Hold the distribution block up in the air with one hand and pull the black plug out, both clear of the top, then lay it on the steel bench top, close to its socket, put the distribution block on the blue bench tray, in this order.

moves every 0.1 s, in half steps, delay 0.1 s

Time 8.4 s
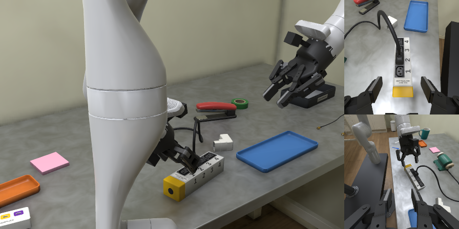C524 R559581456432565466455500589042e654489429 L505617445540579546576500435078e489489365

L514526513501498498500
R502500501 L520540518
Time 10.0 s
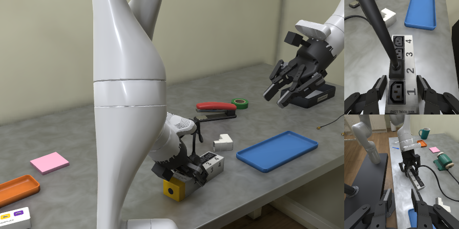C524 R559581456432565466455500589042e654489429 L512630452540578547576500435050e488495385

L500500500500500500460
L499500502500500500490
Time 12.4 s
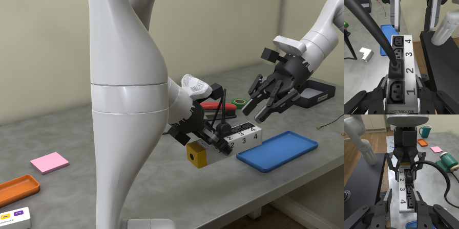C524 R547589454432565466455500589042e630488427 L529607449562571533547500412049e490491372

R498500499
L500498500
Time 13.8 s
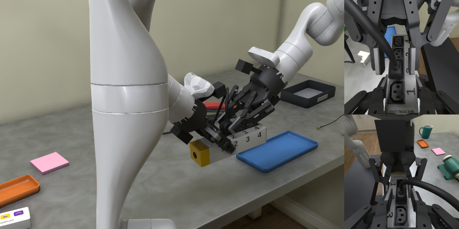C524 R533595453432565465454500589039e609492426 L530606449563570532545500411049e489491372

R501500498
R500500500500500500461
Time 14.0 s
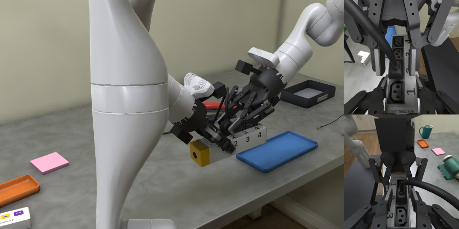C524 R533595452432565465454500589039e609492426 L530606449563570532545500411049e489491372

hold
hold
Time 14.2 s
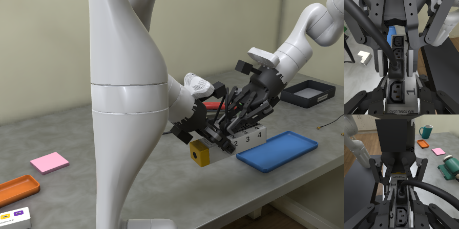C524 R533595452432565465454500589025e609492426 L530606449563570532545500411049e489491372

R500500500
hold
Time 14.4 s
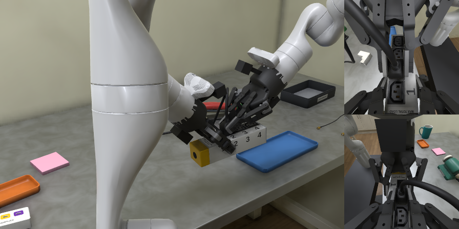C524 R533595452432565465454500589021e608492426 L530606449563570532545500411049e489491372

hold
R498490499
R498482499
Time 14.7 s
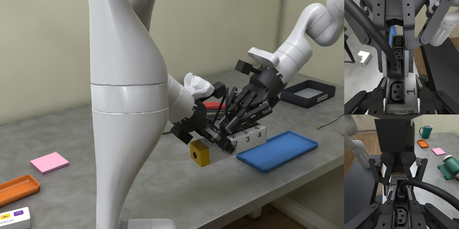C524 R533595452432565465454500589021e608492426 L530606449563570532545500411049e489491372

R496474498
R496470498
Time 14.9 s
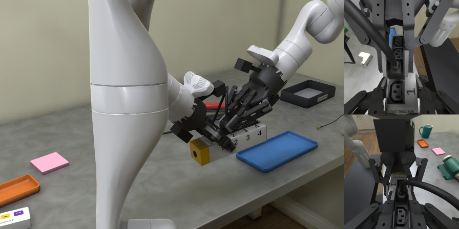C524 R532594452433566466455500589021e611491425 L530604449564569533545501411049e489490371

R495468497
R495466497
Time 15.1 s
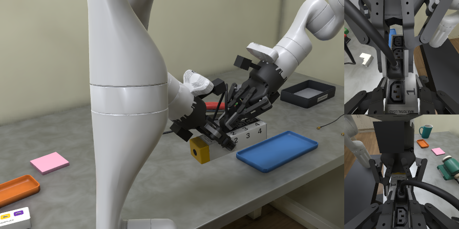C524 R532592452433566466455500589021e614490425 L530603449564569534545501411049e489490370

R495466497 L501516498
R503486499
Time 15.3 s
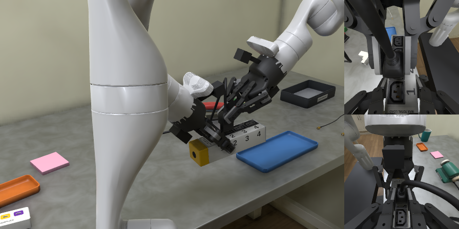C524 R531588452432565465454500589021e616490425 L530606449564570532545500411049e489491371

R499494497
R500498500
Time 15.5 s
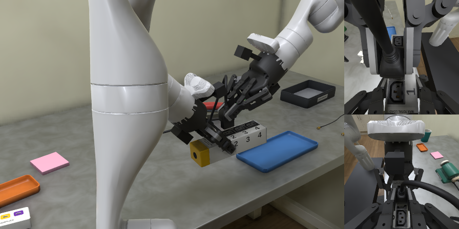C524 R532587452432565465454500589021e618489425 L530606449563570532545500411049e489491372

hold
hold
hold
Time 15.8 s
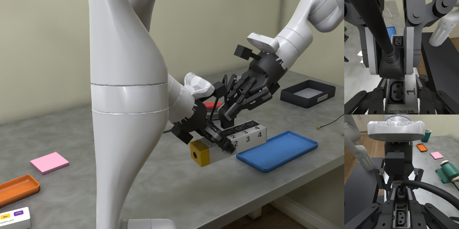C524 R532587452432565465454500589021e618489425 L530606449563570532545500411049e490491372

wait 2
R500500515 L497502492497498503500
R499502535501496498500e444512503 L494504484495494506500
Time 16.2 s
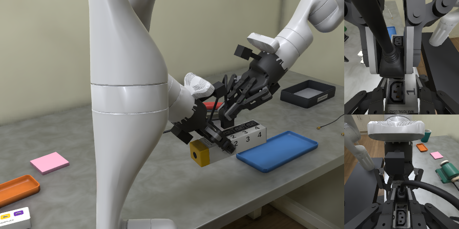C524 R532587452432565465454500589021e618489425 L530606449563570532545500411049e489491372

R498506561501492498500e405524515 L493504477495490511500
R496512575502490496500e388534536 L490506473493488515500
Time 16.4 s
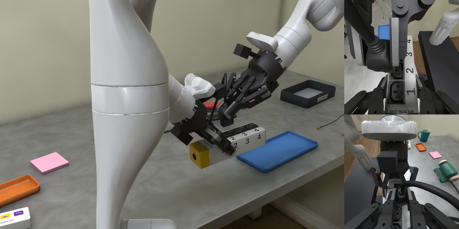C524 R531587457433565464453500588021e608492426 L529607447560573532548499412049e491490367

R496530584502490496500e387544558 L493504477492490512500
R497552578502488496500e394552572 L494502484495494506500
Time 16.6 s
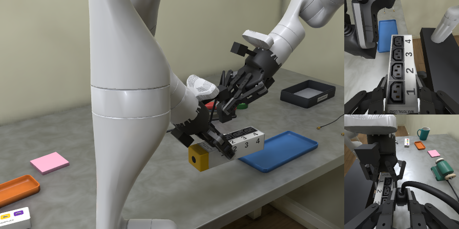C524 R531588464435566463450500587021e602494429 L529607444555576533551500414049e491489364

R496574560501490498500e407556572
R498586537503490497500e423556561
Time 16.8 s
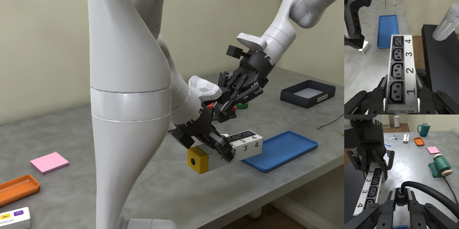C524 R531595474439568460446500584021e585503441 L528608442552579533554499416049e491489361

R499590517503490497500e436550548
R501586507503492497500e449546538
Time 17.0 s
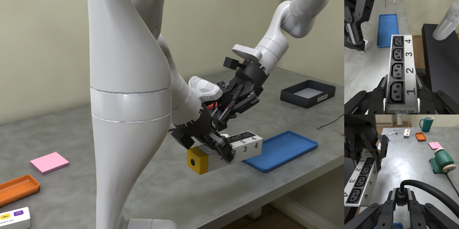C524 R531605477441569458442500581021e578508446 L528608442552579533554499416049e492489361

R502576501502494496500e457540531
R502564501501496498500e465536523
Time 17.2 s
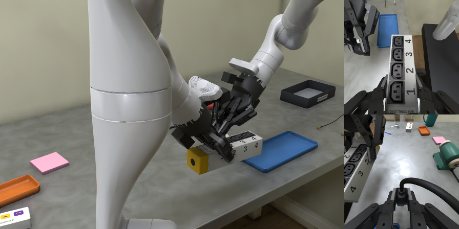C524 R531615478443570457439500580021e573513450 L528608442552579533553499415049e491489361

R500552500
R500542500
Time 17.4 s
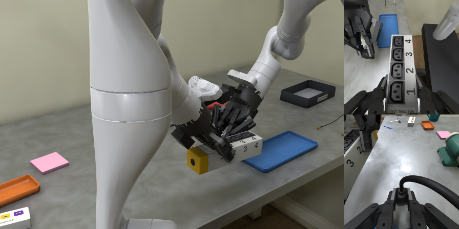C524 R531620478444570456438500579021e571515451 L528608442552579533553499415049e491489361

R500530500
R501520498501500498540
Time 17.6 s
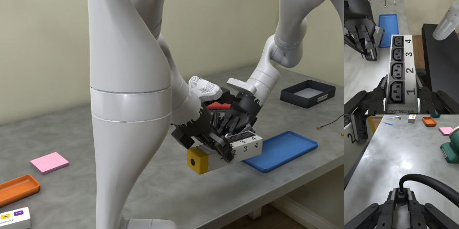C524 R531625478444570456438500579021e568519454 L528608442552579533553499416049e491489361

R502510501501500498540
R502506501500500500540
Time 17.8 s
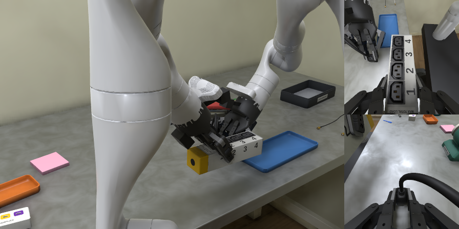C524 R531627478444570456438500579021e568519454 L528608442552579533553499415049e491489361

R502506501500500500540
R498500499500500500537
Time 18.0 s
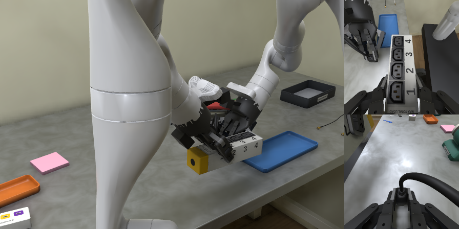C524 R531627478444570456438500579026e568519455 L528608442552579533553499415049e491489361

hold
hold
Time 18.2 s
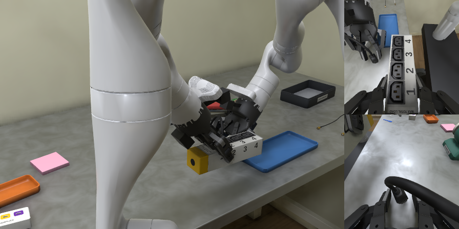C524 R531628478444570456438500579059e568519455 L528608442552579533553499415049e491489361

R500500500
hold
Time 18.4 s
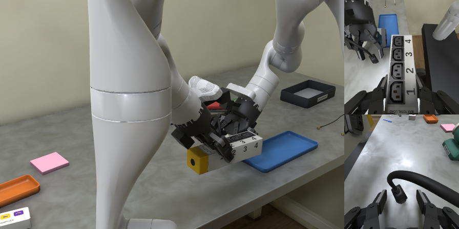C524 R531628478444570456438500579063e568519455 L528608442552579533553499415049e491489361

hold
hold
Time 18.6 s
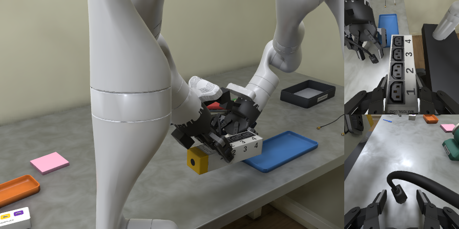C524 R531628478444570456438500579063e568519455 L528608442552579533553499415049e491489361

R502498501
R510494507
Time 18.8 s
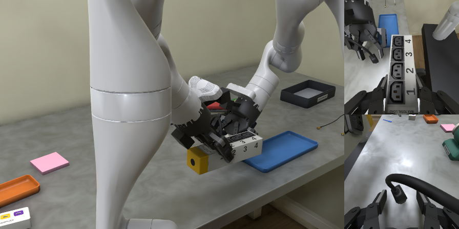C524 R531628478444570456438500579063e568519455 L528608442552579533553499415049e491489361

R524486515 L502498501
R541474526e520488514 L510500511
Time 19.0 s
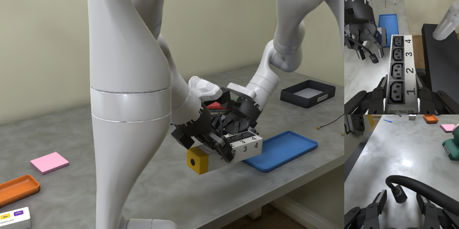C524 R532627478444570456438500579063e568519455 L528608442552579533553499415049e491489361

R551464533e526484516 L525500527500498500500
R551452548501502498500e532480521 L542502548500496500500
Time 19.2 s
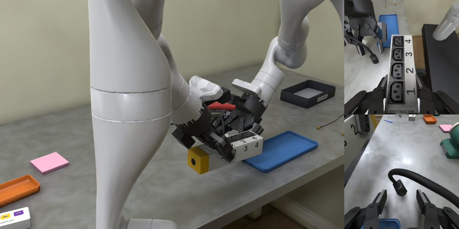C524 R536624481444570456438500579063e571517456 L529608443552579533553500415049e492489362

R539442562501506498500e533480520 L557500562502496501500
R515438573502514496500e526484510 L564502572502494501500
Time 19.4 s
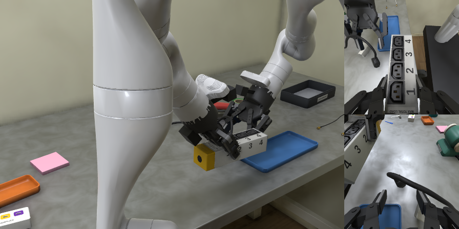C524 R543617488444571458440499580063e576514460 L535608450551579533555499417049e494490369

R491436577503520495500e518486499 L567502575502494501500
R479434578503522495500e512490497 L568502576500496500500
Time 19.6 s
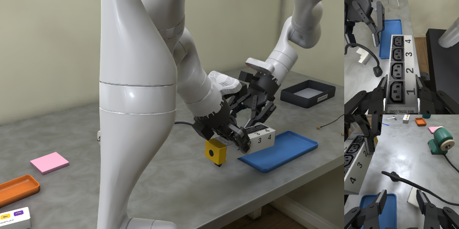C524 R544610496442572462445500583063e578512460 L542609458550579535557500418049e497492376

R479434578503524495500e510492498 L569500578501496498500
R480444568503522495500 L568500578503494499500
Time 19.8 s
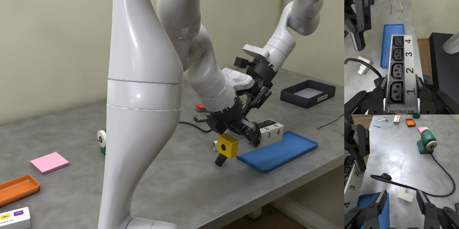C524 R542605503441573466450500587063e579512459 L548609465550580535558500418049e499493379

R481454555503518497500 L568502578503494499500
R487466542503512499500 L570506577503494499500e555532552
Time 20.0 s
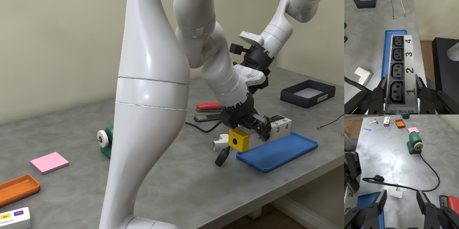C524 R540598510440575472458501591063e580511459 L556610473549580536559500420049e503496385

R493478530502508501500 L565514574
R496492514 L552524559
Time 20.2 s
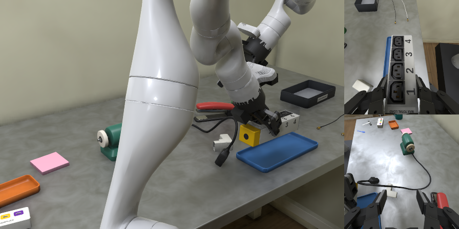C524 R538594516440576476463500593063e580511460 L566611484548579537561500421049e513502395

L536534545503498499500
L520534524
